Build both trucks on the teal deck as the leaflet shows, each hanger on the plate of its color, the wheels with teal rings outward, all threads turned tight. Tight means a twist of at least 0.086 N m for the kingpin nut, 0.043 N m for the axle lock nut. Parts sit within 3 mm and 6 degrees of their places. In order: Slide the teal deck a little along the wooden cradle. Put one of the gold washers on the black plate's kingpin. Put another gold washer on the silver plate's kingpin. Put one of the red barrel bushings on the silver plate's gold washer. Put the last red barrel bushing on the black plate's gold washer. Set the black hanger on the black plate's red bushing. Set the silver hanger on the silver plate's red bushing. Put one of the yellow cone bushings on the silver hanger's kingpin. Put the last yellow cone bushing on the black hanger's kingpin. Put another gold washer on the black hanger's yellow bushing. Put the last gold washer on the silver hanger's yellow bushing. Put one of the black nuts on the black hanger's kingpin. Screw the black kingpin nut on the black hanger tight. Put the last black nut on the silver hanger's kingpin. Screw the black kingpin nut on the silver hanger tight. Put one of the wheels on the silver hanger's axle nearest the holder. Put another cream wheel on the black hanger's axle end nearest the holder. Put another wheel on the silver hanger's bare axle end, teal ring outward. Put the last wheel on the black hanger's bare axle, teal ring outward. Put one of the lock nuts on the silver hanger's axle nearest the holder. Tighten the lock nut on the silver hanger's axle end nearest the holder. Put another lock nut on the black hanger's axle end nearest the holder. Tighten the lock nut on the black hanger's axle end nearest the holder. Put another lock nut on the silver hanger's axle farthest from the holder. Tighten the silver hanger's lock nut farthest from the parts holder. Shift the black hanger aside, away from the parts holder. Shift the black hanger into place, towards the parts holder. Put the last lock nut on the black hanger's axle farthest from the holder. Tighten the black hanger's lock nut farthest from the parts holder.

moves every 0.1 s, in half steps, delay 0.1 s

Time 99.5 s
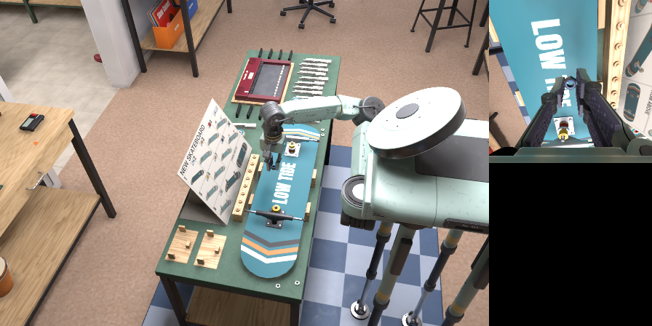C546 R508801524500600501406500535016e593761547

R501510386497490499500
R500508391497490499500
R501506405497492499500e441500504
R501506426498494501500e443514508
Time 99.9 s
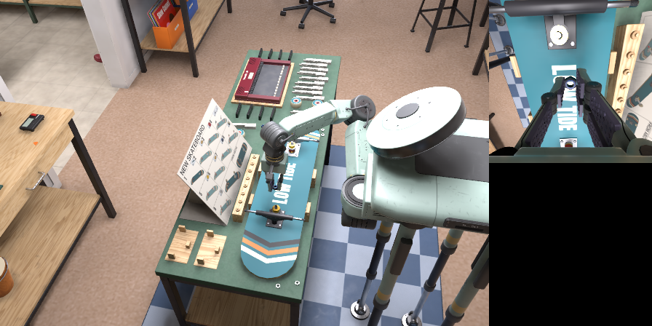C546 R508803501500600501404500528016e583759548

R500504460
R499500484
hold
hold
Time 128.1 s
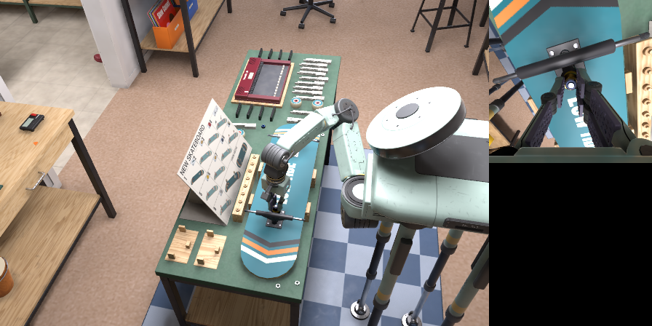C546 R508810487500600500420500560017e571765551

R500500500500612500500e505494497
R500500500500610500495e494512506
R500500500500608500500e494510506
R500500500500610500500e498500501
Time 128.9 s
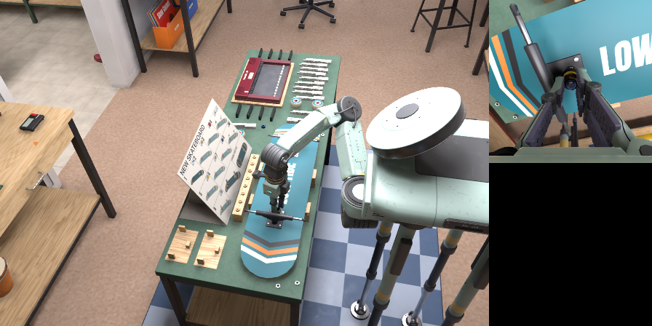C546 R508810487500600500560500580017e573761549

R501500502500610500500e504496500
R501500502500612500500e501500502
R501500502500612500500e512484493
R501500502500594500510e507490496
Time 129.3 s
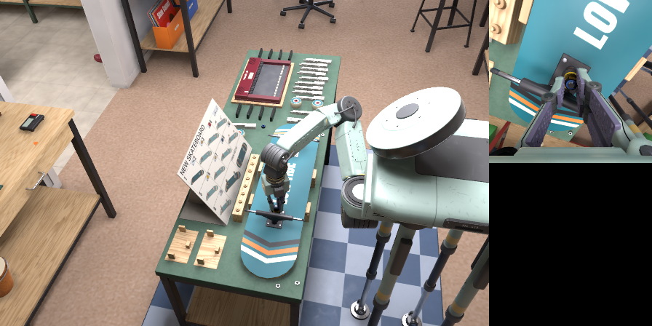C546 R508810487500600500599500514017e573761549

R503498501500522500506e488526510
R502496499499444498500
R500498500500400500500
R497498499500392500500e473540513
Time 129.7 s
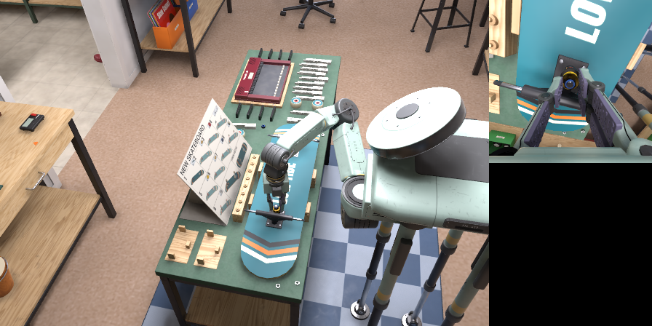C546 R508810488500600500599500514023e571765551

R500496500500392500500e489514505
R500496500500390500500e496502500
R502498499500390500500e500500500
R500500500500388500500e501496497
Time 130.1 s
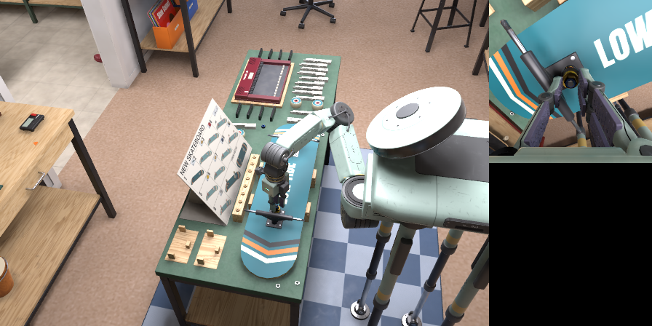C546 R508809487500600500560500580023e568770552

R500500500501392502500e503494498
R500500500501390502500e500500500
R500502500500390500500e498504501
R500502500500388500500e499500498
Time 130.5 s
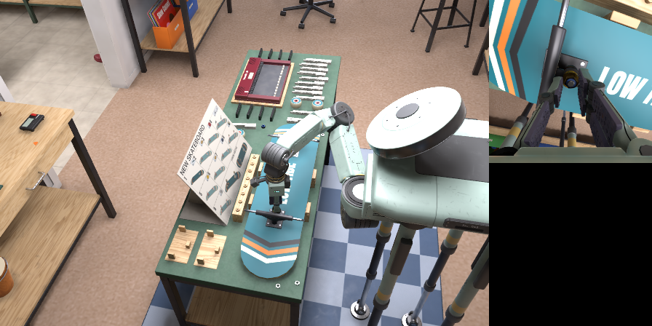C546 R508809487499600500487500599023e568769552

R500504500500390500500e502498499
R502504499500390500500e500500500
R501504502500392500500e498506501
R501502502500398500500e506494498
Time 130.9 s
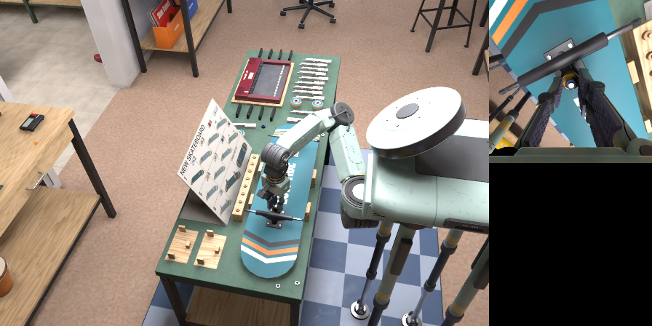C546 R508810487500600500420500560023e568770552

R500502500500436500500e508488497
R500500500500474500500
R500500500
R500500500
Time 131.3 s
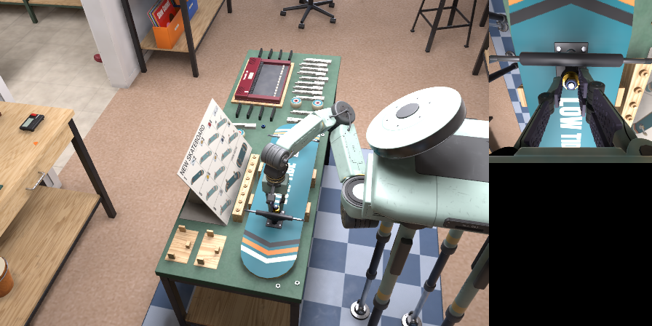C546 R508810488500600500403500525023e569769552

R500500500501506502500
R500500500501534502500
R500500500500564500500
R500500500500582500500
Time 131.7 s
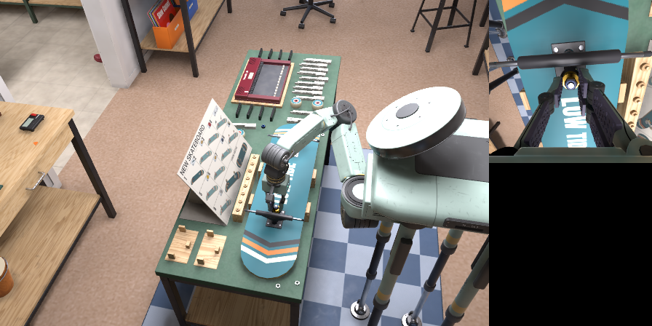C546 R508810488499600500408499539023e570767552

R500500500500580500500e515476490
R500500500500552500500e500502500
hold
hold
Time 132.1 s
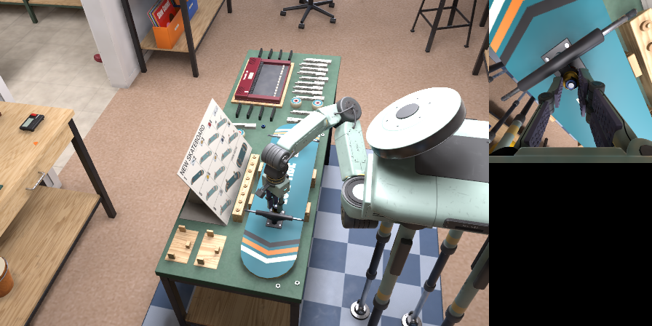C546 R508810487500600500435500576023e573762550

R500500500500500500486
hold
hold
hold
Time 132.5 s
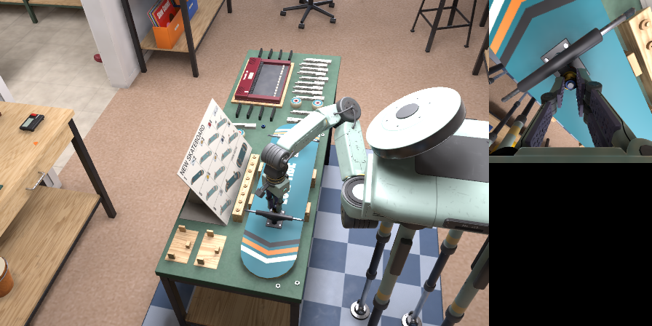C546 R508810488500600500435500576017e572762550

hold
hold
R500500500500506500500
R500500500500542500500e503494498
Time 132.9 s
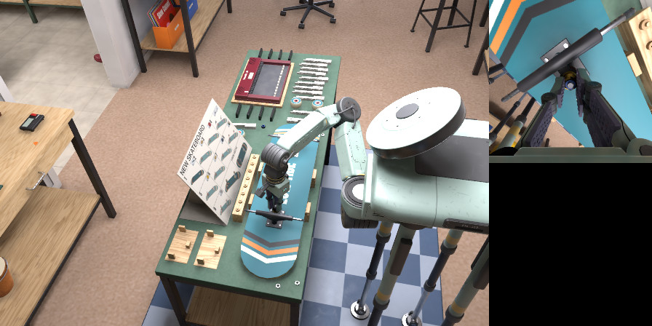C546 R508810488500600500435500576016e572762550

R500500500500584500500e505492497
R500500500500606500500e505490497
R500500500498610501500e500500500
R500500500498610501500e499506503
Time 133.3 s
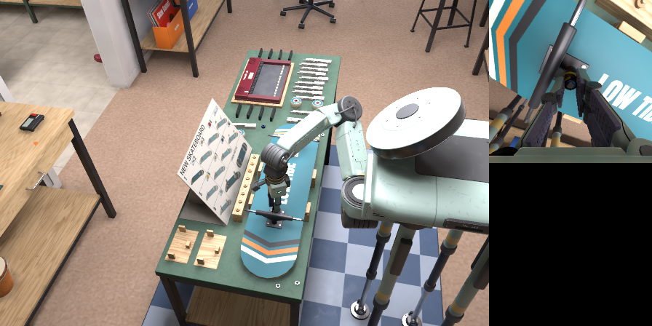C546 R508810488500600500488500599016e573761549

R500500500498608501500e499502498
R500500500500610500500e501496497
R500500500500602500500e497504502
R500500500500566500500e493510504
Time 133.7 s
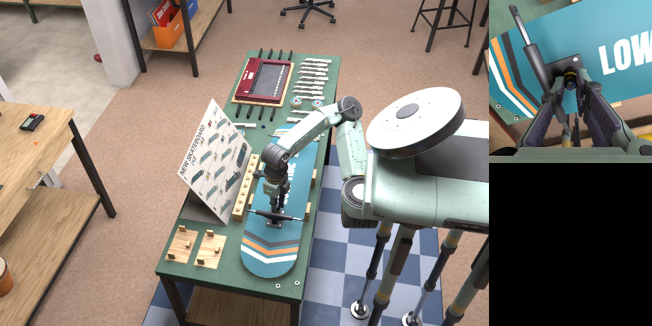C546 R508811488500600500561500579016e573761549

R500500500500526500510
R500500500500504500506
hold
R500500500
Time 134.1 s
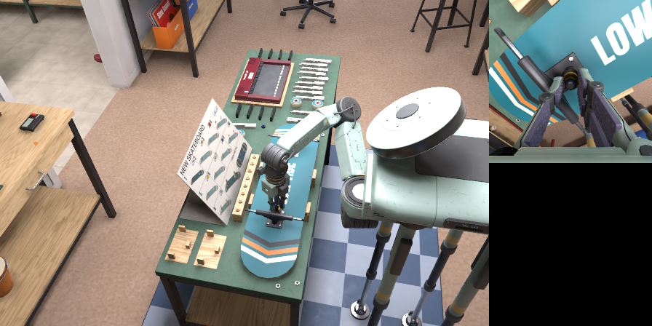C546 R508810488500600501576500565023e573762550

hold
hold
R499500498500462500500
R499500498500422500500
R499500498497404499500e470550516
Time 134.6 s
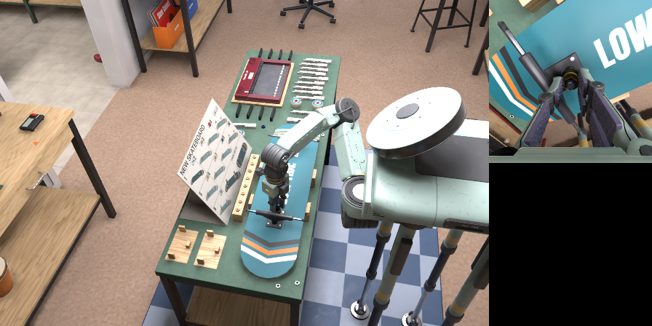C546 R508810487499600501563500578022e572763550

R502500499499402498500e482530509
R502500499500402500500e496506500
R500500500500402500500e498504501
R500500500500402500500e498502501
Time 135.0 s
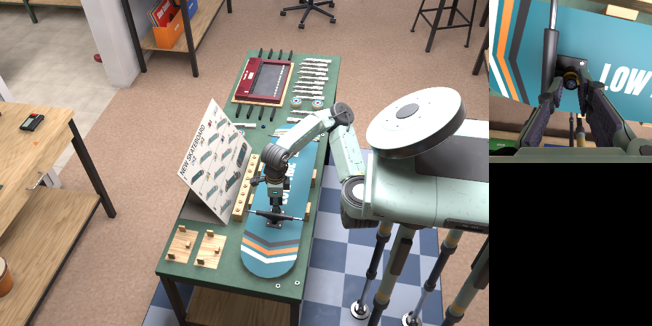C546 R508810487500600500499500600022e568770552

R500500500500402500500e500500500
R502500499500402500500e498504501
R500500500500404500500e500502500
R500500500500402500500e506492498
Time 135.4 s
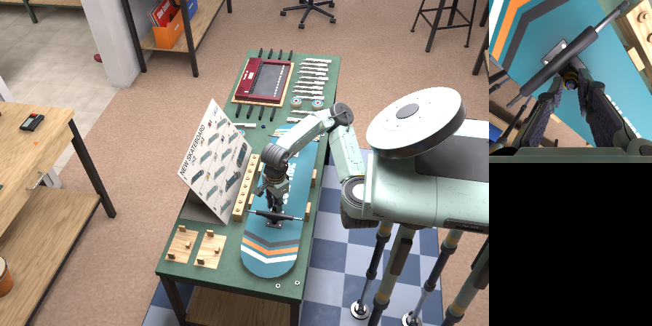C546 R508810487500600500435500576023e567770552

R500500500500408500500e503498501
R500500500500442500500
hold
R500500500500496500500
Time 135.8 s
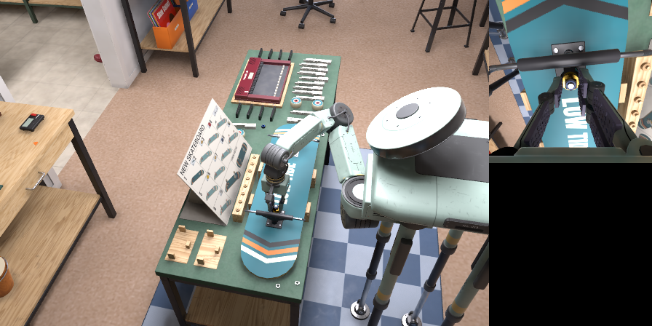C546 R508810487500600500406500533023e567771552

R500500500500500500486
hold
hold
hold
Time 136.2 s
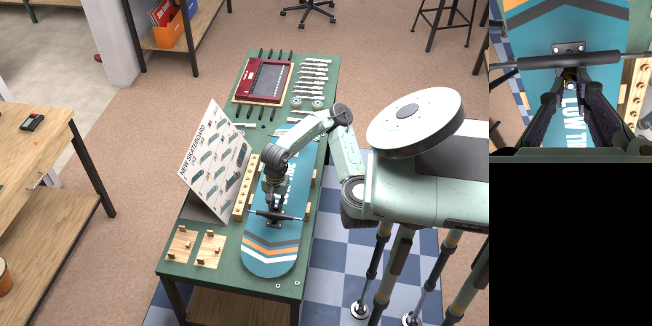C546 R508811487500600500405500533017e567771553

hold
hold
R502500499500508500500
R502500499500542500500
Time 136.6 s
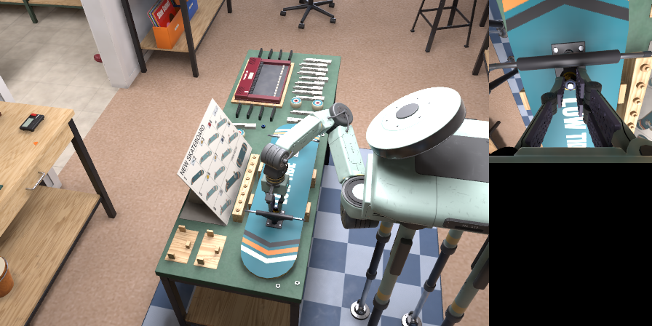C546 R508811487500600500406500533016e567771553

R502500499500578500500
R502500499500600500500
R502500499500606500500e524460485
R502500499500608500500e508486495
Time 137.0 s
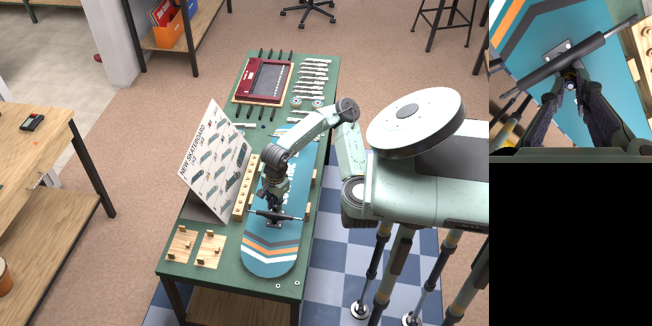C546 R508811487500600500437500578016e572763550

R502500499500604500500e502498499
R502500499500606500500e502498499
R501498497500606500500e498500501
R501498497499608498500e502494499
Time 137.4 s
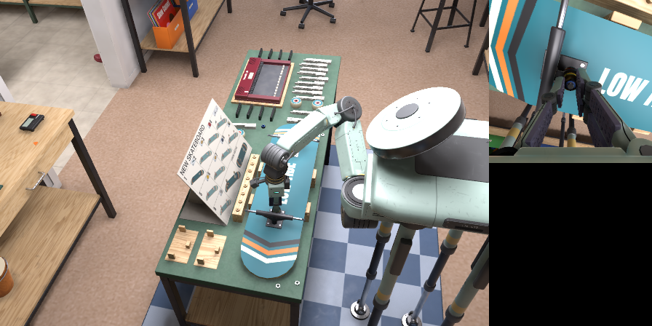C546 R508811488499600500506500600017e573761549

R501500497497608499500e505492497
R500500500500608500500e502498499
R500500500500606500500e498504501
R500500500500606500500e500500500
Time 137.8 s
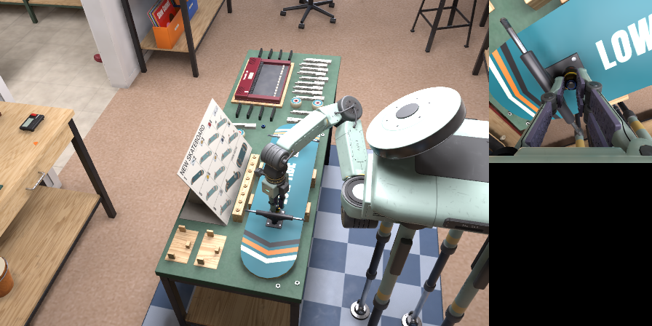C546 R508810487500600500573500569017e573760549

R501500497500600500500e497502502
R501500497500562500500
R500500500499528498510
R500500500499506498506
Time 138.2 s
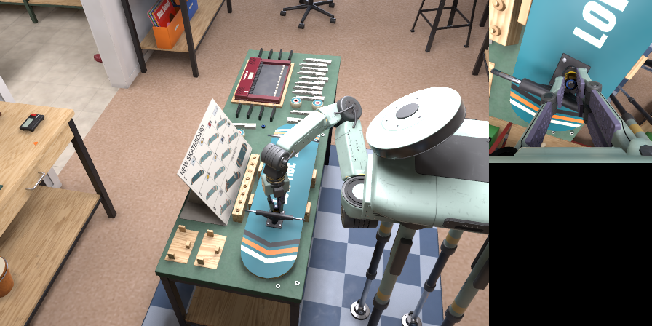C546 R508811487500600500598500520017e573761549

hold
hold
hold
hold
R500488500
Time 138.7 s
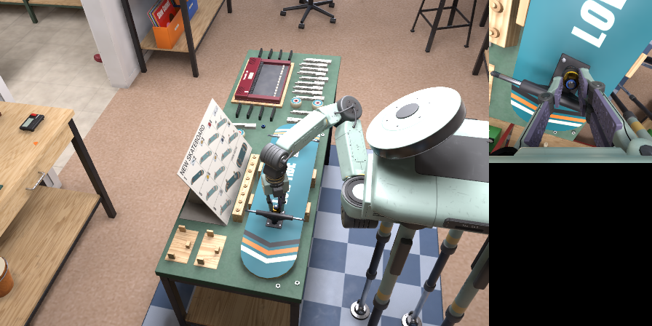C546 R508811487500600500598500518023e573760549

R500476500
R500470500
R500474500500492500503
R500484500500458500500
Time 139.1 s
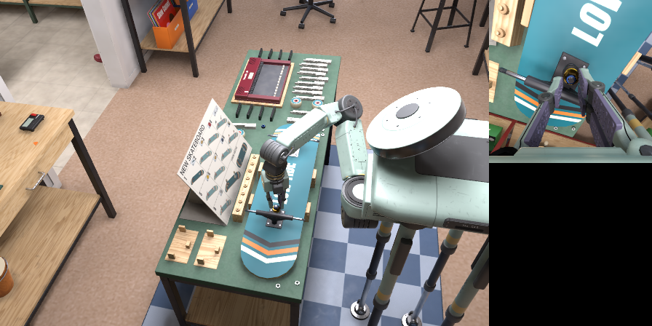C546 R508806487500600500598500519023e573759548

R500494500500420500500e463554521
R500500500500398500500e467550519
R500502500500394500500e480528510
R502500499501394502500e492510503
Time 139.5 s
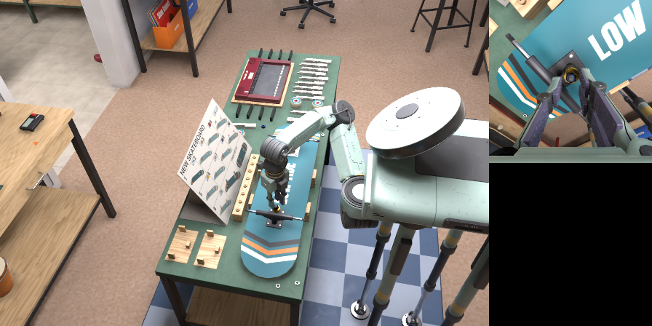C546 R508804488500600500573500568026e568766551

R499498498501398502500e499496498
R488490489500430500500e487482491
R482480478500464500500e474476488
R485484481500486500500
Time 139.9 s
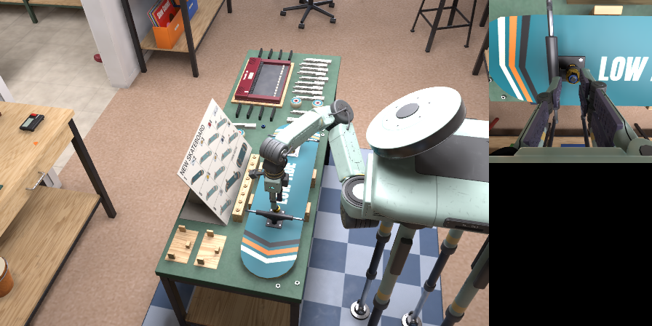C546 R507803486500600500521500598026e566766551

hold
hold
hold
hold
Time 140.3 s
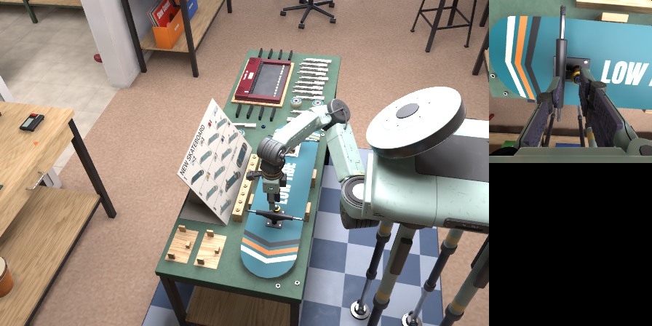C546 R505802484500600500518500598026e563764550

B500499500
B501496500
B501492500
B501488500
B502485500
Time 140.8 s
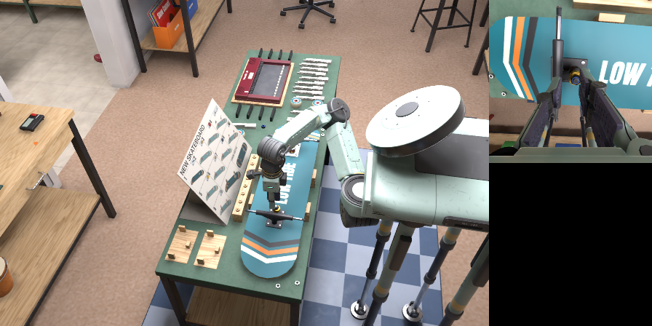C546 R505802486500600500518500598026e563764551

B503482500
B503479500
B503475500
B503472500
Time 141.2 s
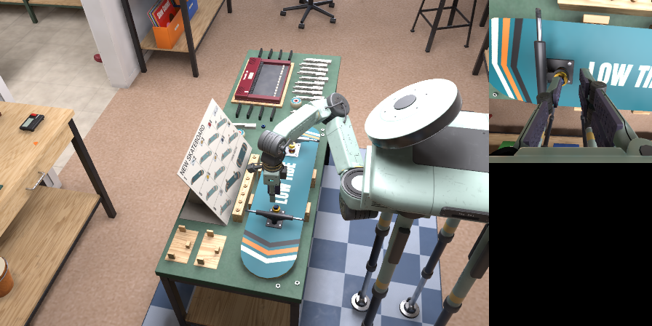C546 R506802494500600500518500598026e564764558

B504470500
B505467500
B505465500
B505463500
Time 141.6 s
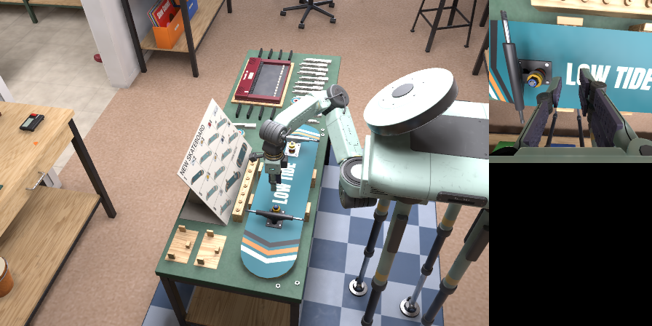C546 R508802507500600500518500598026e566764571

B505460500
B505459500
B505458500
B506455501
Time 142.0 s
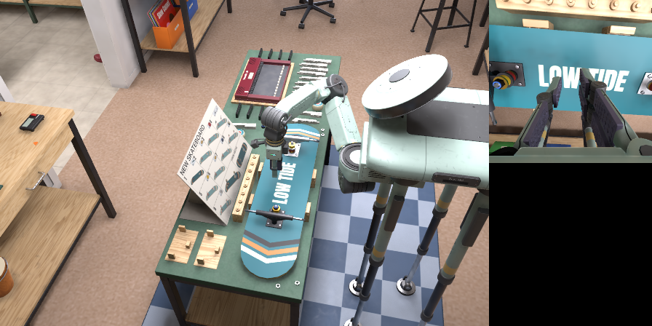C546 R510802524500600500518500598026e567764587

B506454501
B507454500
B506454500
B506453500
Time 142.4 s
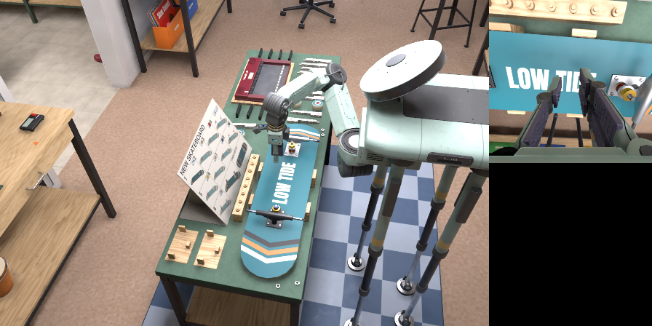C546 R512802543500600500518500598026e569764606

B506453500
B507452500
B506453500
B506455500
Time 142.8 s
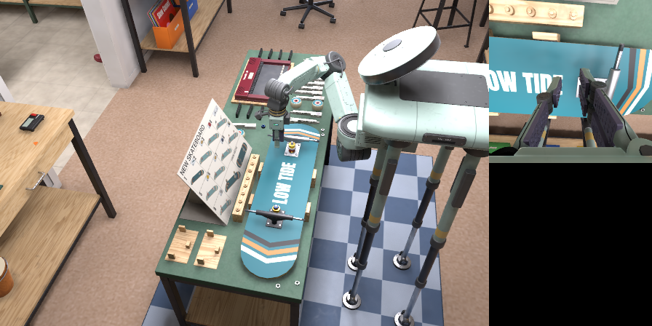C546 R514802563500600500518500598026e572764626

B506456500
B506456500
B506457500
B505459500
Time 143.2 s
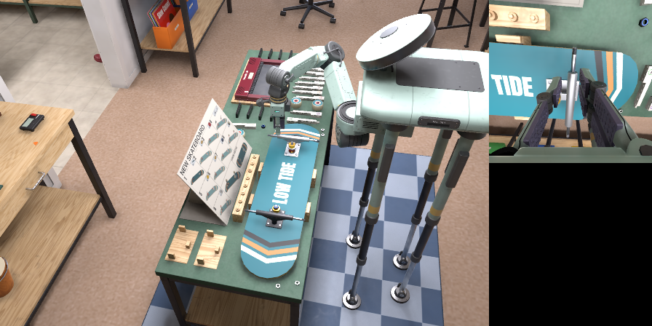C546 R516802581500600500518500598026e574764645

B505461500
B505463500
B505466500
B504468500
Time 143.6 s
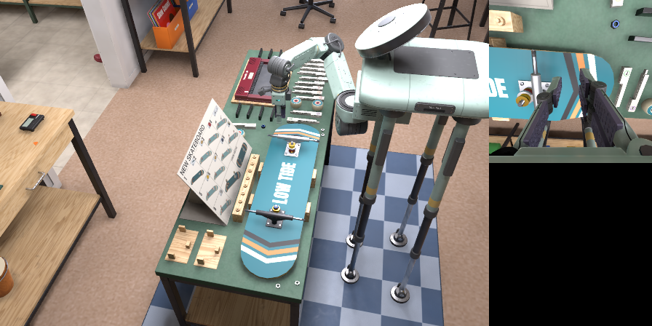C546 R518802598500600500518500598026e575764661

B504470500
B503473500
B503476500
B503478500
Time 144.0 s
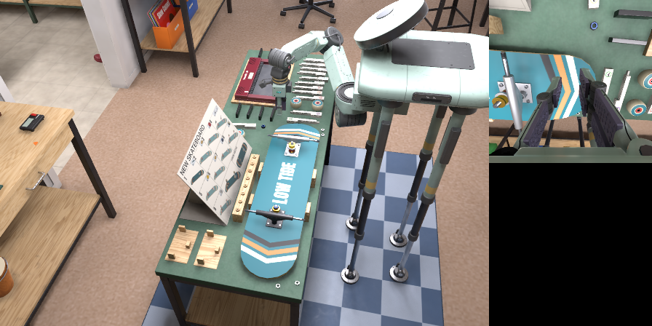C546 R519802610500600500518500598026e577764674

B503482500
B502485500
B501489500
B501492500
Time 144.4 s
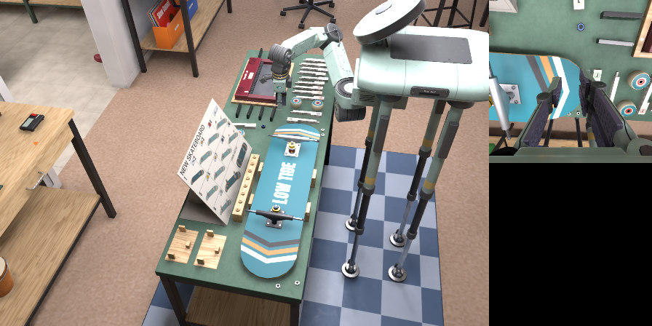C546 R520802617500600500518500598026e578764682

B501495500
hold
hold
hold
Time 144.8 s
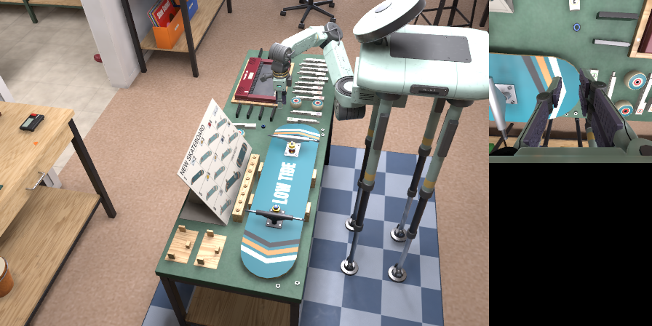C546 R520802619500600500518500598026e578764684

R486518504
R471538511
R454558517
R445568521500502500500
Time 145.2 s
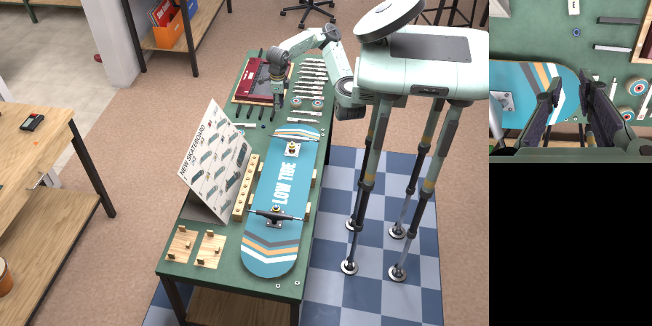C546 R516807620500600500518500598026e577766685

R440574521
R440576521
R450564518
R464548514
